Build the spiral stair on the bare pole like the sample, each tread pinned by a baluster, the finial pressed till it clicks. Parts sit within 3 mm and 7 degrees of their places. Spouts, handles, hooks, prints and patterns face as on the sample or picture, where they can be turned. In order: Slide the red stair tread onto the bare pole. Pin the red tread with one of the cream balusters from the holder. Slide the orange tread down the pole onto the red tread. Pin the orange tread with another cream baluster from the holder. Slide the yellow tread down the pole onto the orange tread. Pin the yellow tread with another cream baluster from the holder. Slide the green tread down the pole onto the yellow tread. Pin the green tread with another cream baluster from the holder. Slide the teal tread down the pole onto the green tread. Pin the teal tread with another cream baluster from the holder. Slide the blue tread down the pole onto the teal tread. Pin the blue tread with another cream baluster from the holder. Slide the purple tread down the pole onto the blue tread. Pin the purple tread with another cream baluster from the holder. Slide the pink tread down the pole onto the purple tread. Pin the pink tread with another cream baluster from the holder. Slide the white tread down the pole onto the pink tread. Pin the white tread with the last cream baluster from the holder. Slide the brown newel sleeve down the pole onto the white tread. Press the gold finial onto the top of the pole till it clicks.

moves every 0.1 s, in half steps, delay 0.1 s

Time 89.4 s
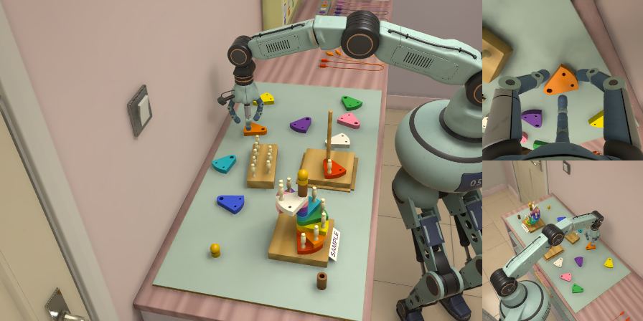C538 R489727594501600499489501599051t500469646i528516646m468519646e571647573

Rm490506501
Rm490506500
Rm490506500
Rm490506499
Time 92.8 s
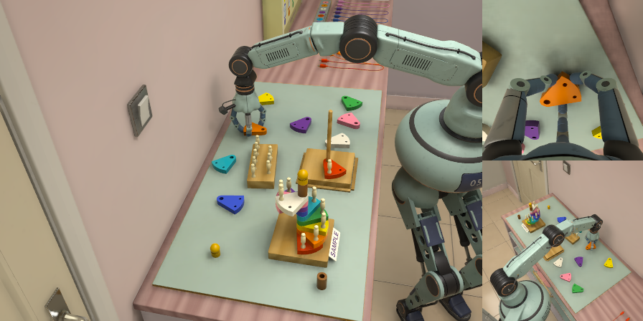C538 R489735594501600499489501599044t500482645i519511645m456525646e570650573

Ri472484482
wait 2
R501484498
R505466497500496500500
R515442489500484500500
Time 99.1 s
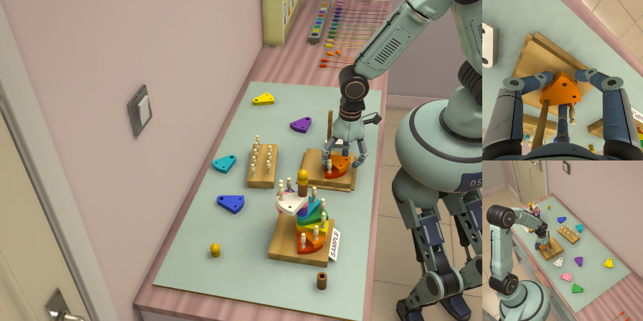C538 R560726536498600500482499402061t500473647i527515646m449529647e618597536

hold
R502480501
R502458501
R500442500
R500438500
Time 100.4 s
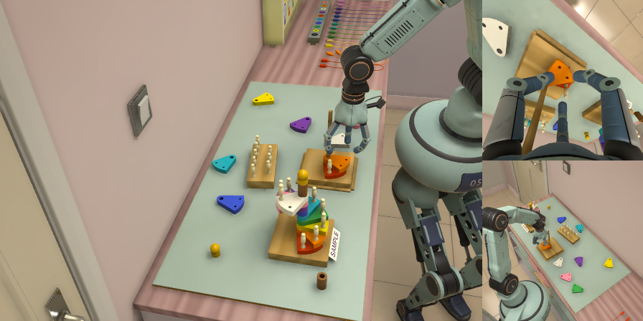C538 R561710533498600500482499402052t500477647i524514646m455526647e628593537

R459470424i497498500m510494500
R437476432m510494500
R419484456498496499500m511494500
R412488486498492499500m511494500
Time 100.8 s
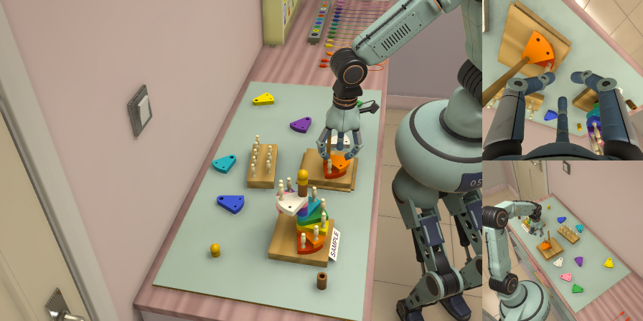C538 R550704518498600500483500401040t500477647i520512646m467519647e625595533

R407492521498484499500m511494499
R405496548500474500500t500502499i497498499m502499499
R409504568500470500500t500506498i491495497m505497497
R418512580500470500500t500501500i499500500m502499500
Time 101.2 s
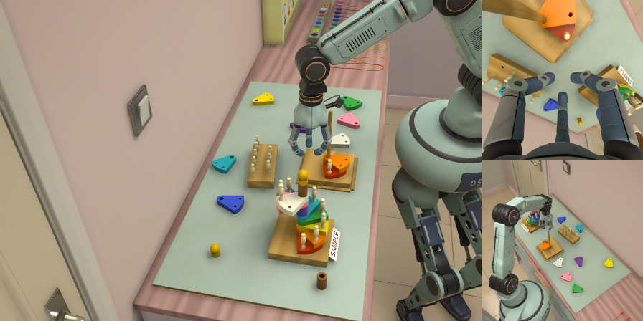C538 R533703522500600500495500400032t500478646i520511646m477514646e610603533

R425518586501472498500t500503499i497498499m507496499
R431524586501474498500t500496501i505503502m502499501
R440532578502484501500m501499501
R450534565
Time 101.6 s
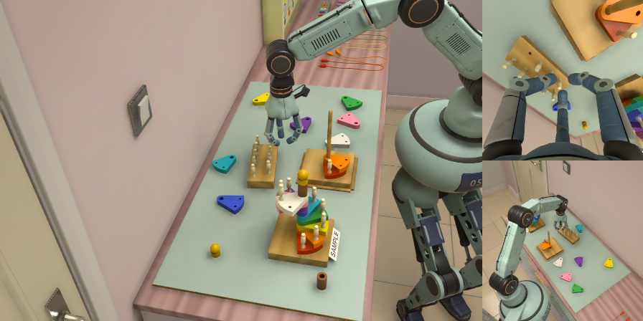C538 R514707541502600500518499402026t500479646i517510646m481511646e595612541

R464528543
R477520525
R490510512
hold
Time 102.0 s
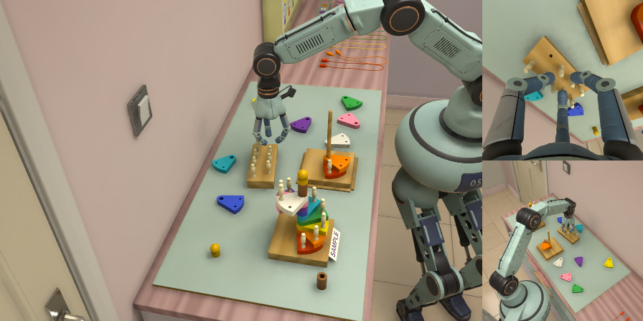C538 R507713550501600500519500402030t500477646i520511647m480511647e587619547

hold
hold
R498512499
R498526499
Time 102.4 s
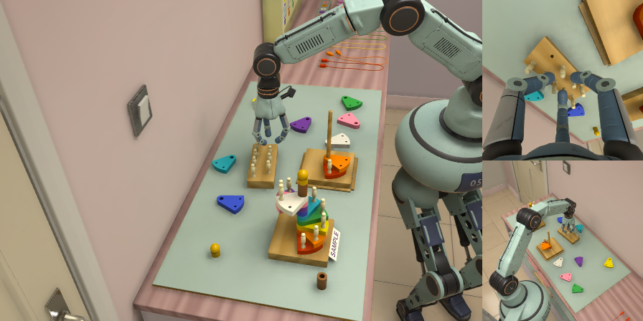C538 R507713550501600500518500402030t500477646i520512647m480511647e587619547

R501536498498498499500
R501538498
R500532500
R500526500
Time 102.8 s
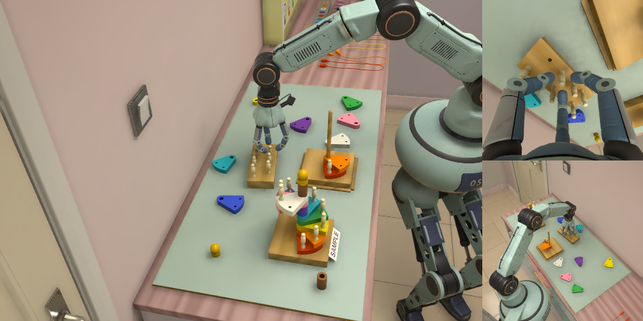C538 R507721550501600499519499402030t500477646i520512647m480511647e585621547

R500518500
R500510500
hold
hold
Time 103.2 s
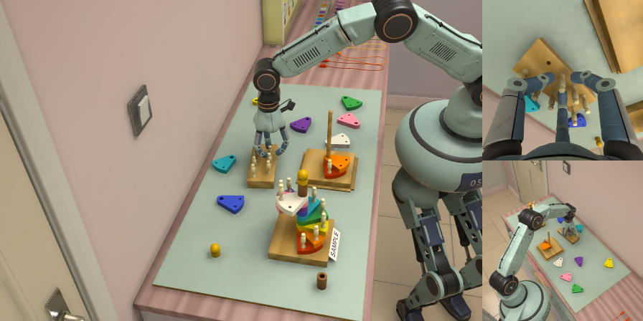C538 R507724550501600499519499402030t500477646i520512647m480511647e584623547

hold
Rt500505500i496497500m504498500
hold
Rt500505500i495497500m505498500
Rt500505500i495497500m505497500
Rt500505500i495498500m505497500
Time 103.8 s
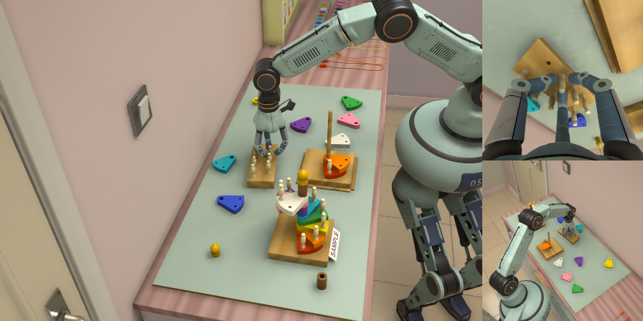C538 R507724550501600499519499402021t500482646i516509647m484509647e584623547

Rt500505500i495497500m505497500
Rt500505500i495497500m505497500
Rt500505500i495497500m505497500
Rt500502499i496498498m504498498
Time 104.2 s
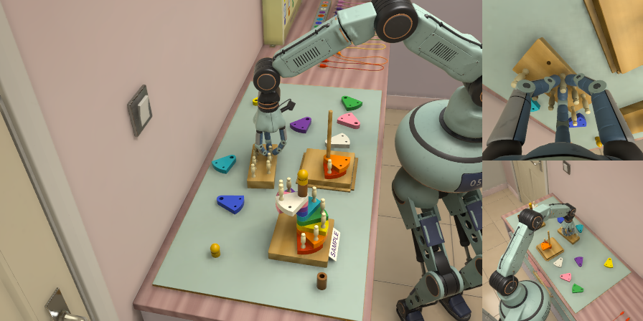C538 R507724550501600499519499402010t500488647i511506647m489507647e584623547

Rt500508496i489494493m511494493
Rt500513492i482490487m517490487
Rt500515491i481489487m519489487
Rm518490488
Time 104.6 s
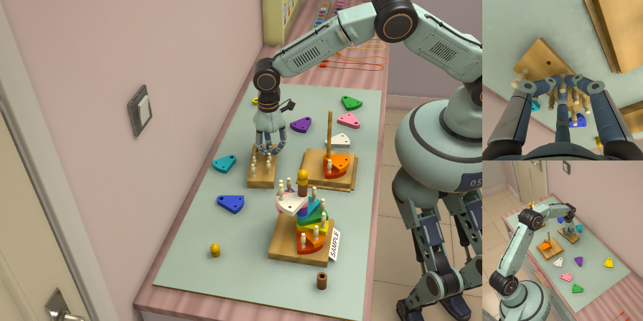C538 R507724550501600499519499402007t500489647i510506647m490506647e584623547

Rt500514492i482490488
hold
Rm517489488
hold
R500492500
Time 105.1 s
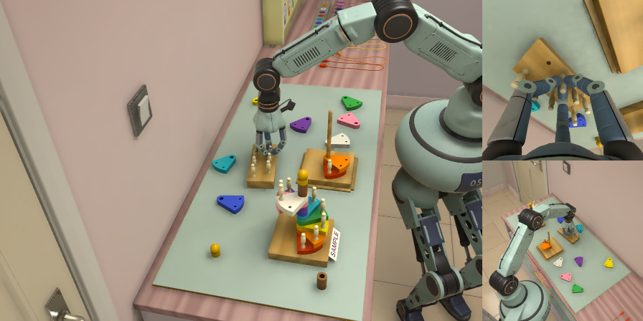C538 R507724550501600499519499402006t500489646i509505646m491506646e584623547

R500478500
R500458500500502500500
R504440498500504500500
R514424486500516500500
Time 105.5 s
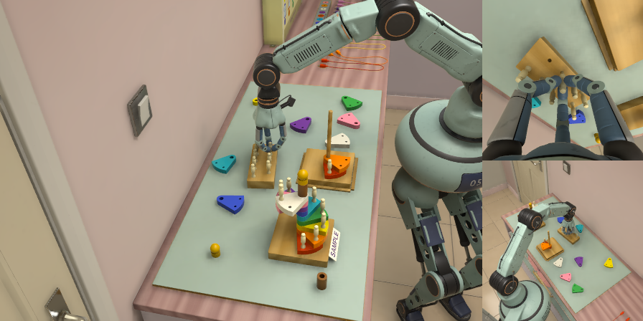C538 R507719550501600499519499402006t500489646i509505646m491506646e585621547

R531416466500536500500
R546420448500552500500
R561428436501560498500
R572438430501566498500
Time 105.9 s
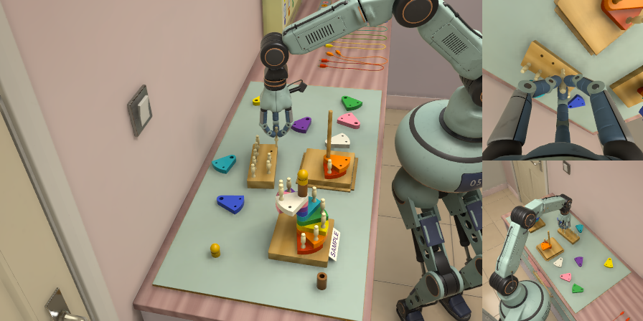C538 R513702543500600499494500400006t500489646i509505646m491506646e595611544

R582450427498568499500
R588464435498568499500
R592482449500566497500
R597504469500556497500
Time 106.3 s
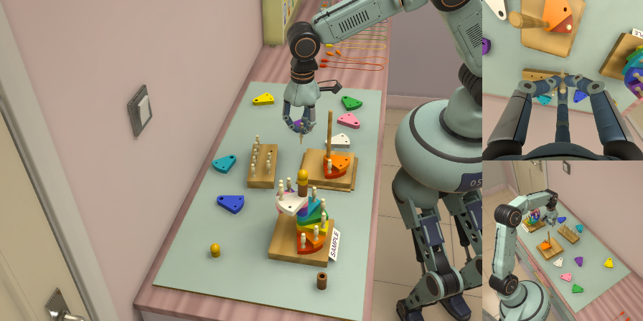C538 R530691529500600500447500415006t500489646i509506646m491506646e612600537

R595528493498540499500
R582548511500524500500i483489488
R563562519501510498500
R541562519
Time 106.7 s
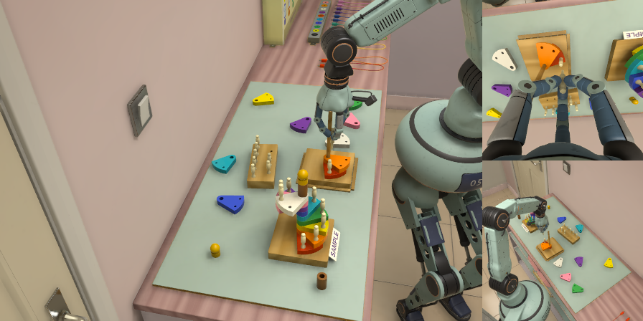C538 R551696526500600500423500437006t500489646i509505646m491506646e627593536

R520550514498500499500
R506530508
R500512503
R500502500
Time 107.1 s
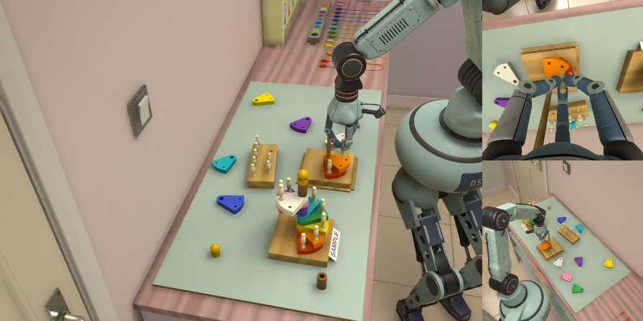C538 R556707529501600500422500438006t500489646i509505646m491505646e626594536

hold
hold
R500512500
R500524500498500499500
R500526500
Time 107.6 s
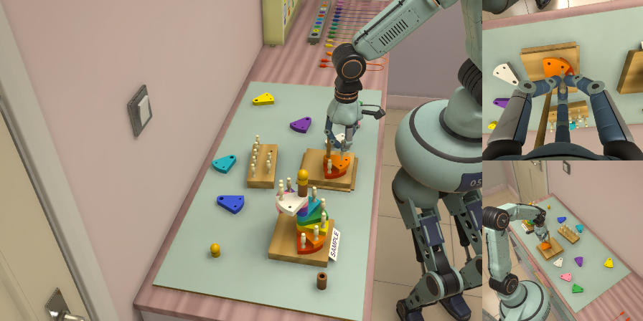C538 R556708529501600500422500438006t500489646i509505646m491505646e625594536

R500520500
R500516500
R500518500
R498520499
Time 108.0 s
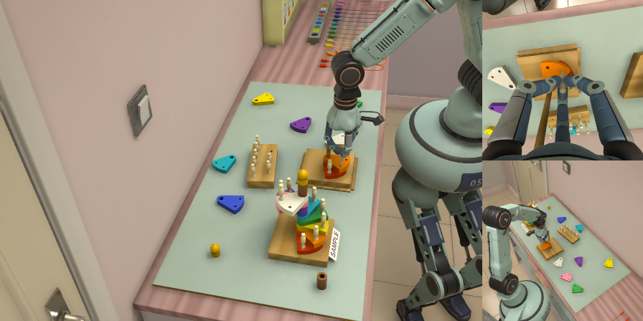C538 R557712529502600499422501438006t500489646i509505646m491505646e623595535

R498522499i483489488m516489489
R500522500
R502522501
R500520500
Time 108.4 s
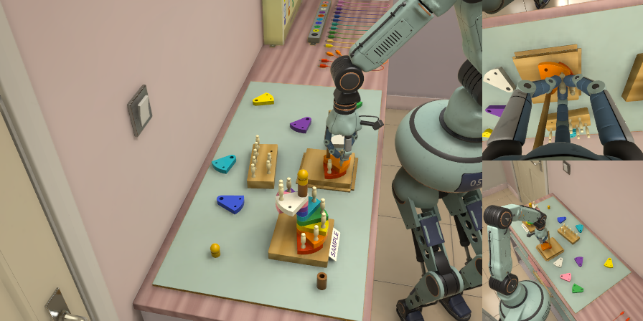C538 R556716529501600499422500438006t500489646i509505646m491505646e621596535

R500518500
hold
hold
R500508500
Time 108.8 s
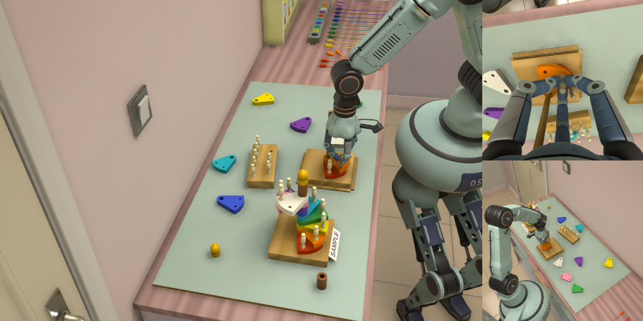C538 R556718529501600499422500438006t500489646i509505646m491505646e619597534

hold
Rt500511494i487492492m512492493
Rt500504498i495497498m504497498
Rt500499500i501500500m499501500
Rt500497500i503502500m497502500
Rt500496500i504502500m496502500
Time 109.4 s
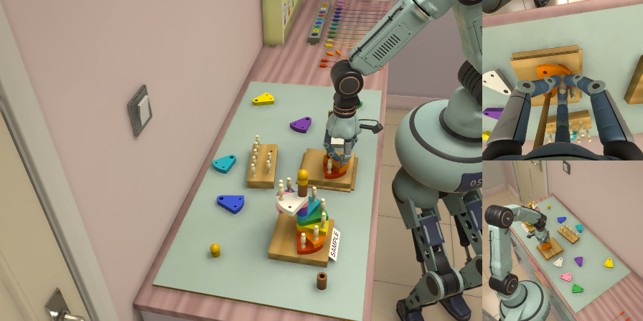C538 R556718529501600499422500438008t500488646i510505646m490506646e619597534

hold
Ri503502500m498501500
Rt500499500m498501500
Rt500499500
Rt500499500
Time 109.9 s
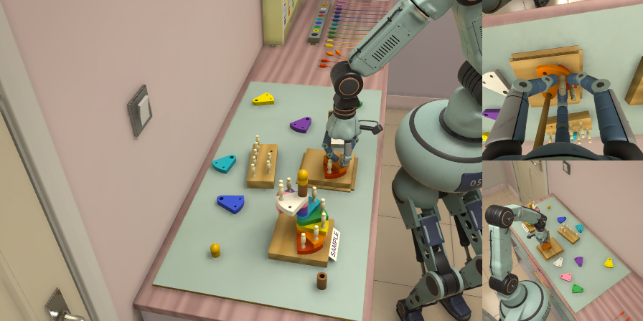C538 R556719529501600499422501438018t500484646i515508646m485508646e619597534

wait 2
R500484500t500487500i511507500m489507500
R500464500t500484500i513508500m487508500
R500442500
R497422500t500494500i506504500
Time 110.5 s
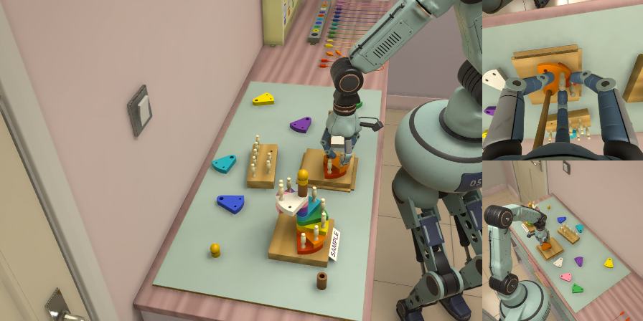C538 R556715529501600499422500438037t500473646i522513646m478513646e621596535

R490404499
R485390503
R478388520
R470396542
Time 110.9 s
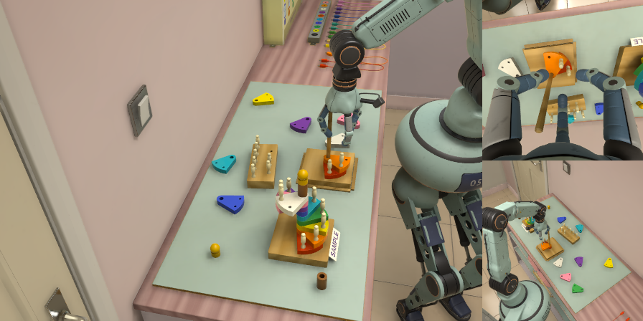C538 R554695529501600499422500438049t500467646i528517646m472516646e630592538

R463418569
R458446590501502498500
R455478606501504498500
R454506610500508500500
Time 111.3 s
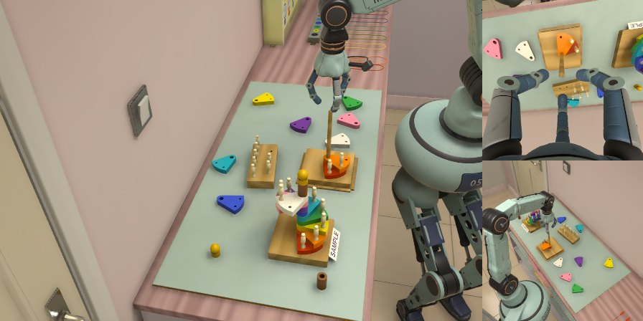C538 R548678540501600498422500438050t500467646i528517646m472516646e629591543

R454528610502512501500
R456540609502514501500
R458548606502514501500
R458554606502514501500
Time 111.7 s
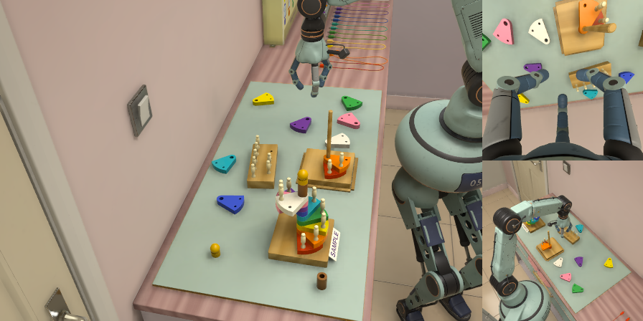C538 R537681566502600498417500444050t500467646i528517646m472516646e617595551

R459558602503514500500
R459560602503516500500
R461560603503516503500
R462560601503516503500
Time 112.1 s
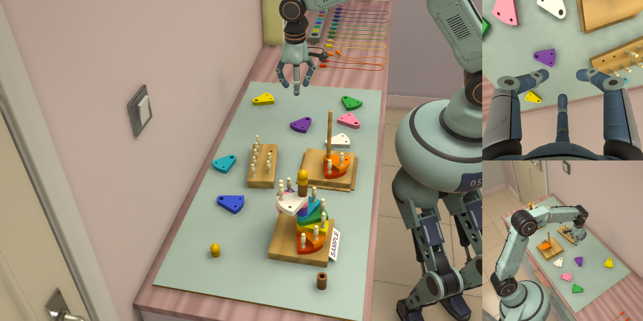C538 R528693589502600499411501454050t500467646i528517646m472516646e604602563

R464562603502516501500
R465562601502514501500
R465560604502512501500
R466558602502508501500
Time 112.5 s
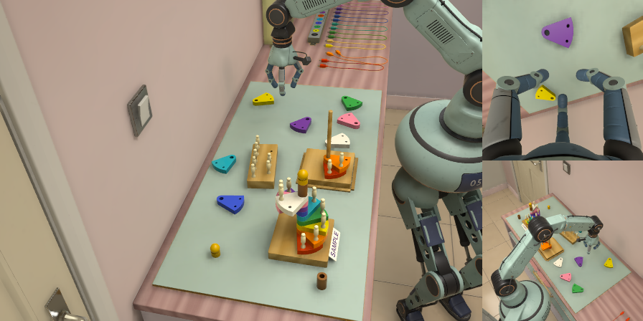C538 R519706611502600499407501464050t500467646i528517646m472516646e592615577

R466556602502504501500
R465556604
R467552595
R472546581
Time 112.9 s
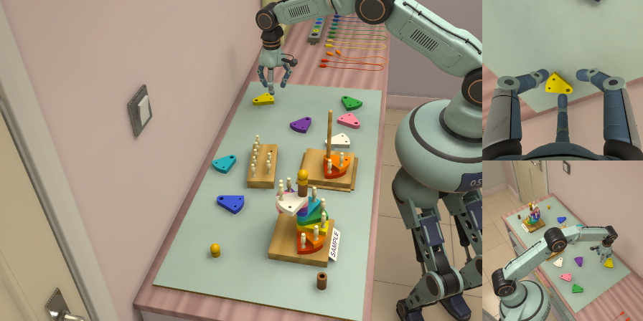C538 R512719634502600499405501468050t500467646i528517646m472516646e583633593

R478534560
R485524542
R490512521
hold
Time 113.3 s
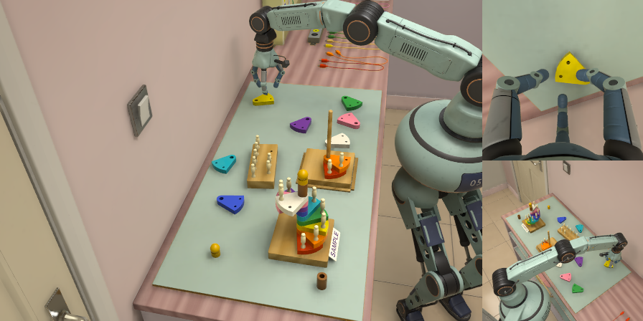C538 R507726648501600499405501468050t500467646i528517646m472516646e579653603

hold
hold
Rt500501500i507504500m503498500
Ri510505501
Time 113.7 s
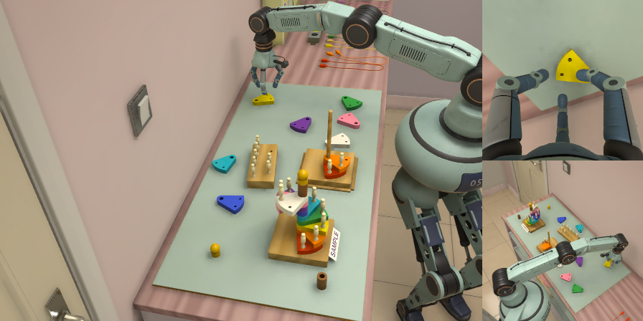C538 R506727649501600499405501468050t500467646i528517646m472516646e579655604

Ri510505501
Ri510505501
Ri510506500
Ri510506500
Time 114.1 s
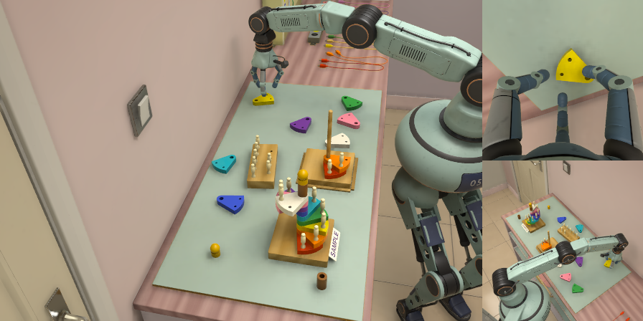C538 R506727649501600499405501468055t500468646i539522647m475514646e579655604

Ri510506500
Ri510506499
hold
hold
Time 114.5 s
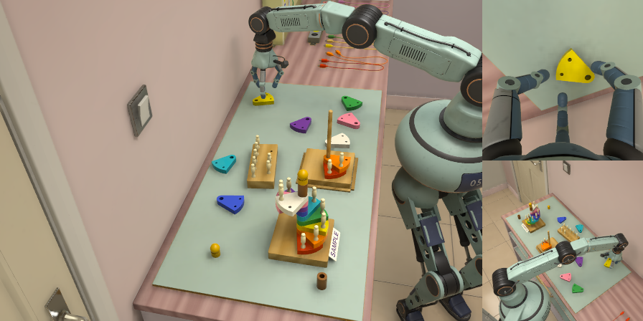C538 R506727649501600499405501468064t500468646i551529647m475514646e579655604

hold
R500508500
R500518500500502500500
R500526500
